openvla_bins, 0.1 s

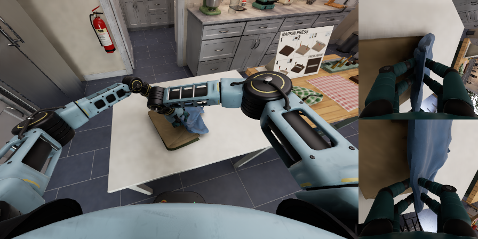R 11 0 608, 39 31 86, 75 -65 -10, 1, tips 19 -12 129, 19 6 127, -19 9 129, -19 -10 129. L -72 -115 689, 57 15 81, 64 -70 -32, 5, tips 18 13 129, 19 -8 128, -19 -9 128, -19 11 129. Base. Head 0 54. Camera 622, 0 -58 -81

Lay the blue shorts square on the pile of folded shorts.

126 130 129 128 128 128 0 128 128 128 128 128 128 128 128 128 128 128 128 126 130 129 128 128 128 0 128 128 128 128 128 128 128 128 128 128 128 128 128 128 128 128 128
